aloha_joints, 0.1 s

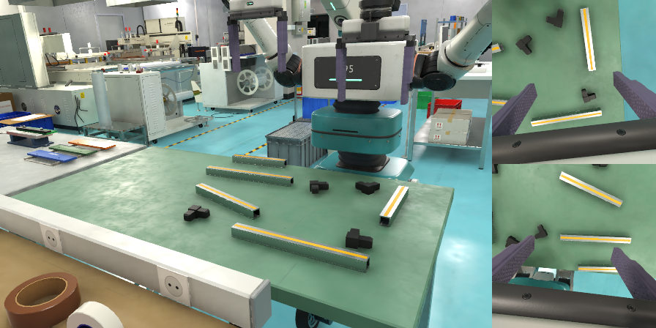R joints 150 21 -122 80 -37 97 -133, 422 -132 351, 0 0 -100, 0 -100 0, 128. L joints 135 35 -106 96 -53 98 -122, 412 160 283, 0 0 -100, 0 100 0, 128. Torso joints 332. Base. Camera 1274 418 425, -77 -55 -31, -56 82 -5
[2.353, 0.609, -1.844, 1.669, -0.925, 1.711, -2.123, 1.00, 2.610, 0.372, -2.128, 1.405, -0.644, 1.700, -2.329, 1.00, 0.332, 0.000, 0.000, 0.000]

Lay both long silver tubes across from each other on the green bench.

[2.358, 0.617, -1.842, 1.680, -0.925, 1.711, -2.119, 1.00, 2.615, 0.371, -2.127, 1.409, -0.642, 1.701, -2.325, 1.00, 0.332, 0.021, -0.001, -0.059]
